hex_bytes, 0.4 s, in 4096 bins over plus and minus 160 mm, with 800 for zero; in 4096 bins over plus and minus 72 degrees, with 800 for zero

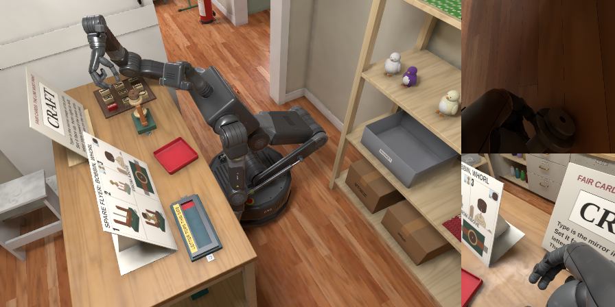R -530 768 1083, 53 82 -24, -67 22 -71, 28, tips 15 25 124, 24 68 125, 7 68 125, -10 40 66, -21 39 60. L -217 1820 823, 3 92 -39, 89 -20 -41, 32, tips 15 -14 125, 15 -80 125, 6 -44 75, -10 -40 66, -21 -39 59. Base. Camera 1852, -6 75 66, 100 8 0

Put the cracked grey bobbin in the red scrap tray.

800800800800800800B59800800800800800800800800800800800800800800800800800800800800800E048017508018058CC7FC800800800800800800800800800800800800
